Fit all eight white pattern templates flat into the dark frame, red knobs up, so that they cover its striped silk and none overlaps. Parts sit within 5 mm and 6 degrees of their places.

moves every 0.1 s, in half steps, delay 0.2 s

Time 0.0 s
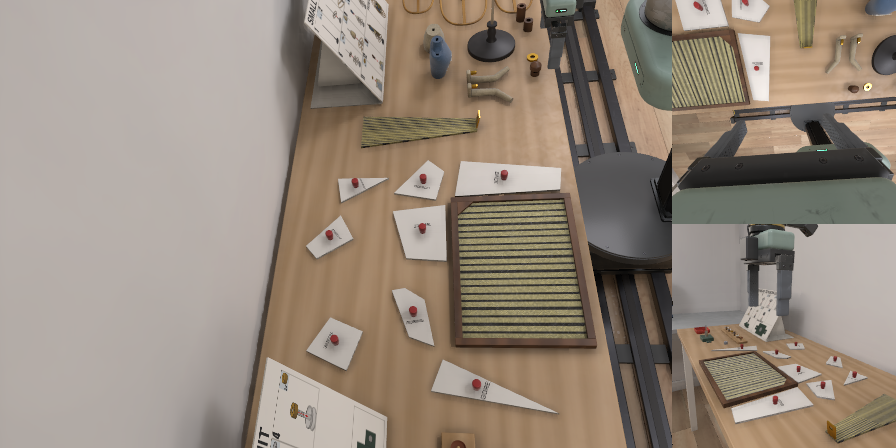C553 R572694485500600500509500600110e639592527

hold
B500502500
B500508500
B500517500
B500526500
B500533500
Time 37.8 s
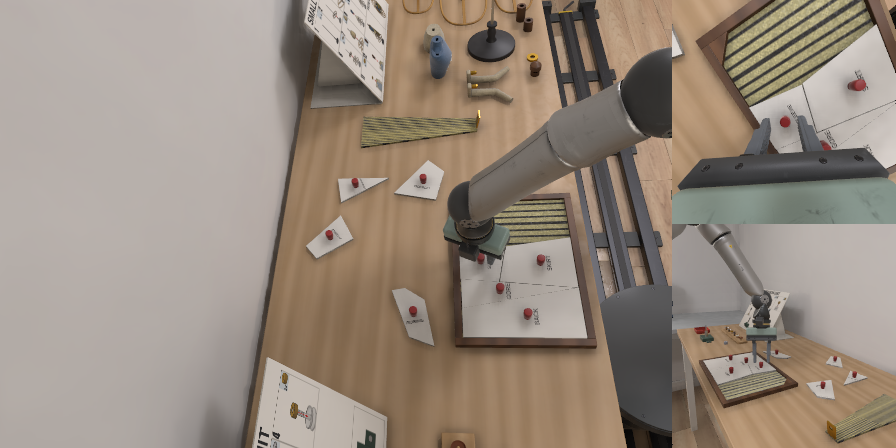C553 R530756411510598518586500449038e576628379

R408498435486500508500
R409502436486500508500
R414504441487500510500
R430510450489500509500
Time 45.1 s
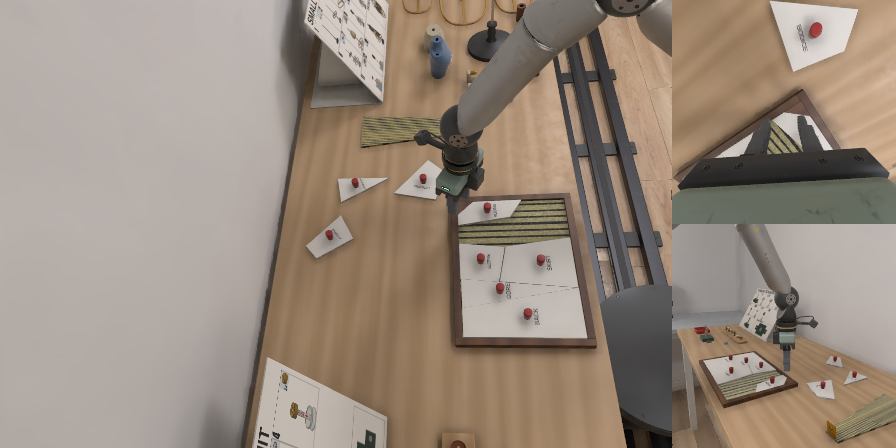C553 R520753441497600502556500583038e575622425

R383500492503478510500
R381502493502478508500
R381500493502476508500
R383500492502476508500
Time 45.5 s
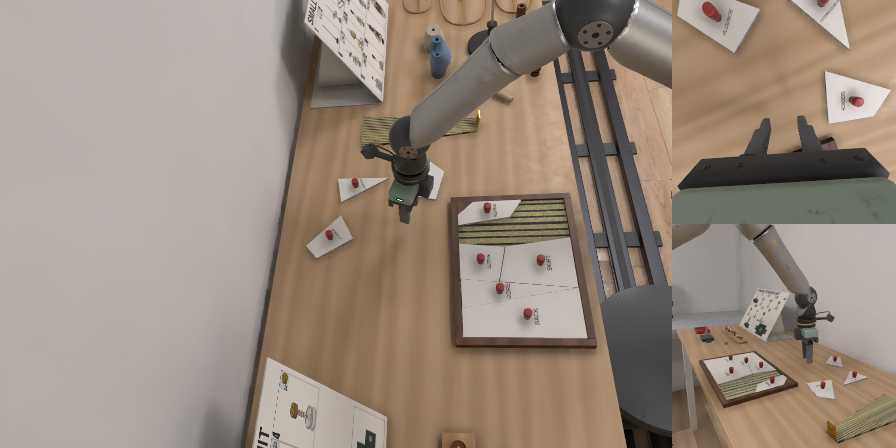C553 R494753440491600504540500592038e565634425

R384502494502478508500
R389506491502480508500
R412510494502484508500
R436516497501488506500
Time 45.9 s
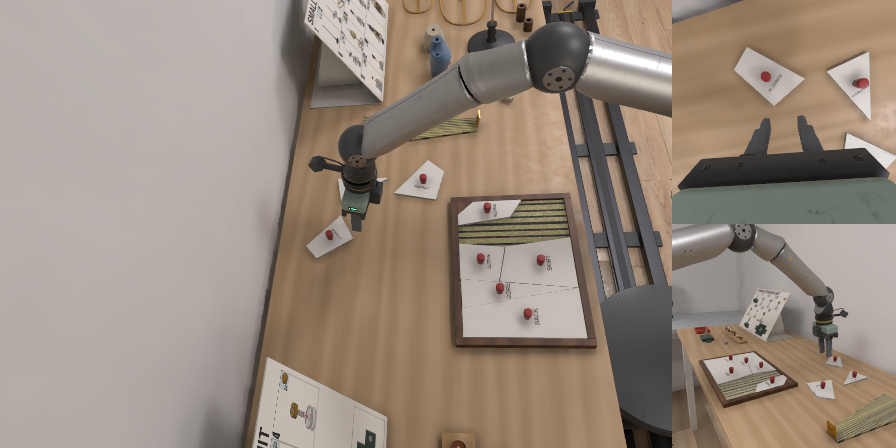C553 R468753438486599503523500597038e556653425

R464516497500492504500
R487514498
R497506502
hold
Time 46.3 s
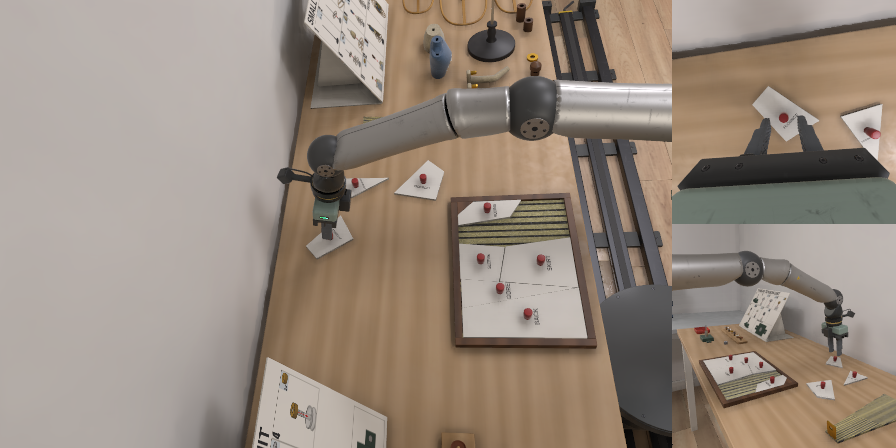C553 R453756437482598503513500599038e551674425

hold
hold
R500510500
R500520500
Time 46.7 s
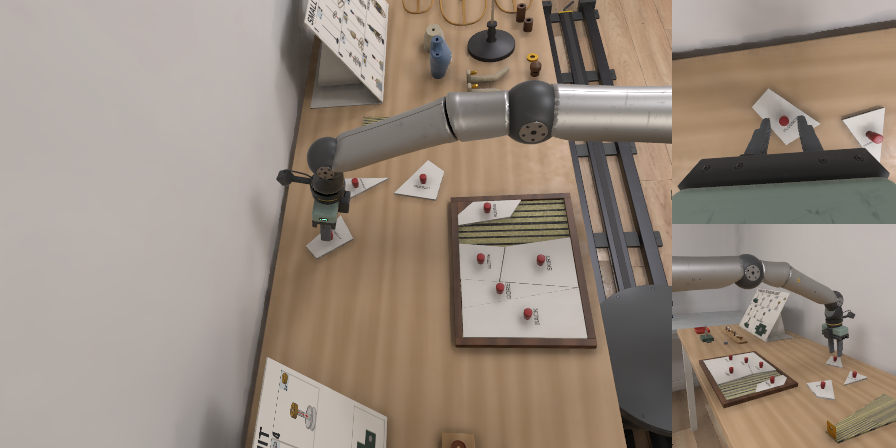C553 R453757437481598503513500599038e551676425

R500526500
R500524500
R500516500
R500508500
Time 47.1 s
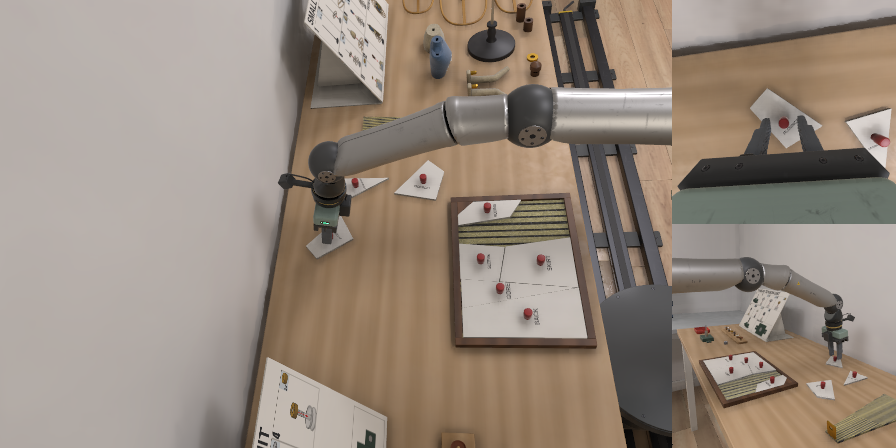C553 R453761437481598503513500599038e550679425

R500504500
hold
hold
hold
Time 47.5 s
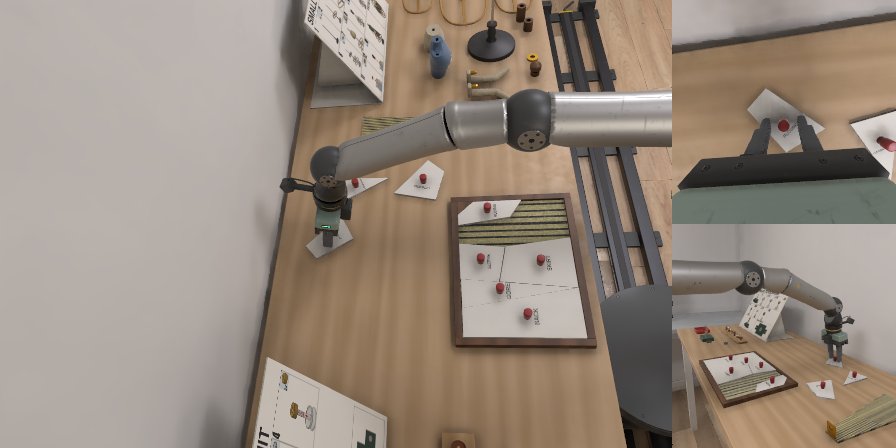C553 R453763437481598503513500599038e550680425

R500498500500500500462
hold
R500500500
hold
hold
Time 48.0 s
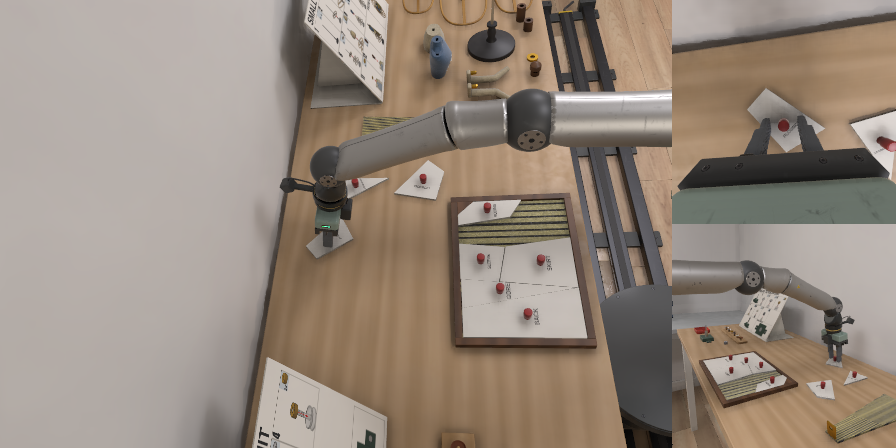C553 R453763437481598503513500599038e550680425

hold
hold
hold
R500488500
R503466501
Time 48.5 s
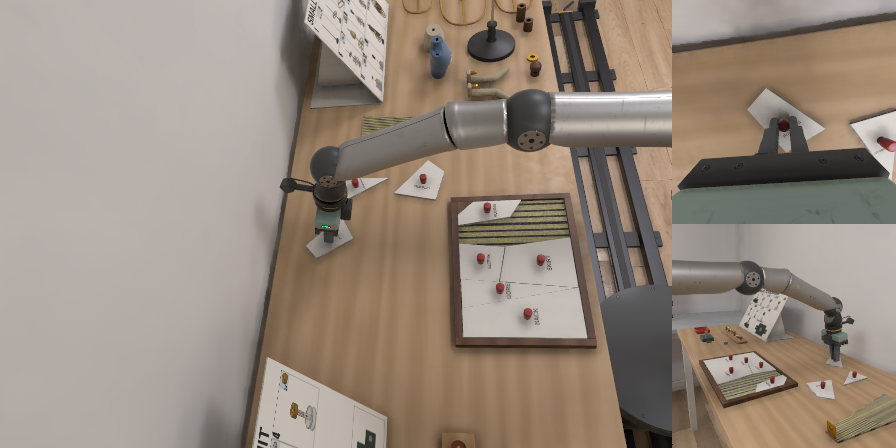C553 R453763437481598503513500599014e550680425

R518452499500504500500
R544454496500512500500
R565460493500516500500
R584472490500520500500
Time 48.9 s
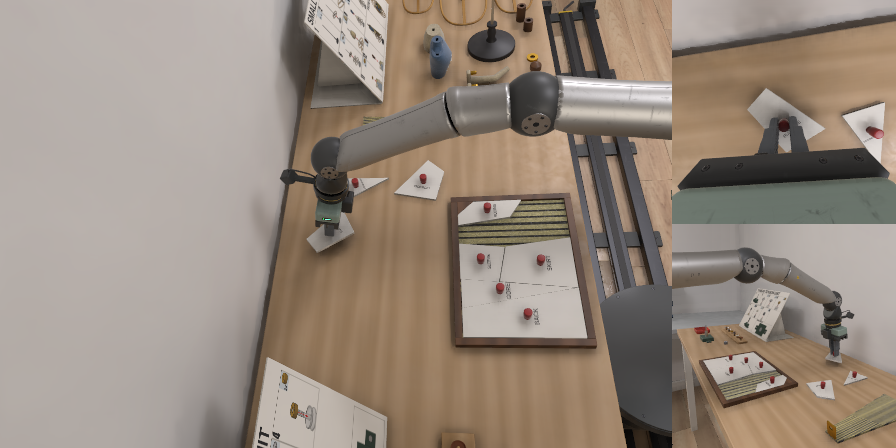C553 R456755437481598503516500599014e551671425

R603486491499524498500
R611496490499526498500
R613500489501526497500
R612502488501526497500
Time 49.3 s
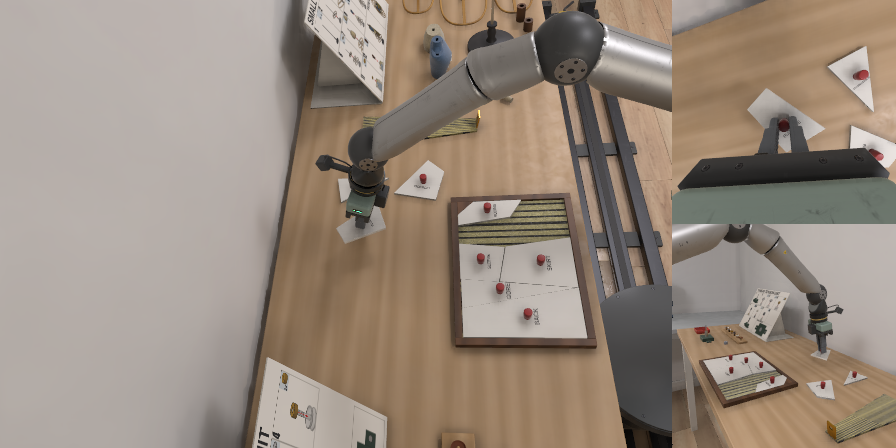C553 R475750435481598506532500595014e559644422

R612502488499526498500
R611500490499526498500
R611500490501526497500
R610502488501526497500
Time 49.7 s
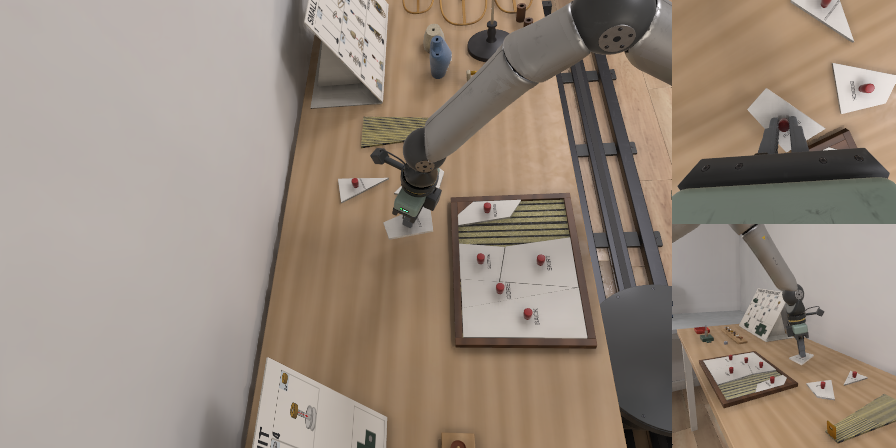C553 R504750432483598510553501585014e572624414

R609504489499526498500
R603508491499524498500
R589516491502522499500
R556526494502514499500
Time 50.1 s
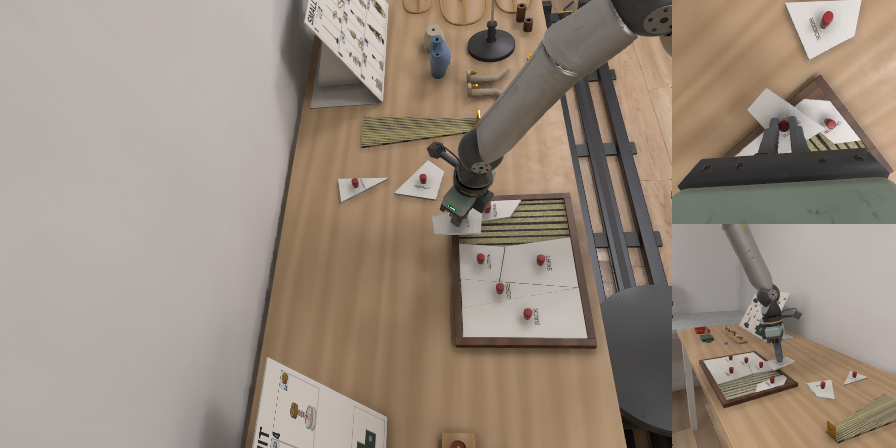C553 R528751430486598513568500573014e580616408

R524532498499506498500
R507526501
R502516499500500500500
R499510498
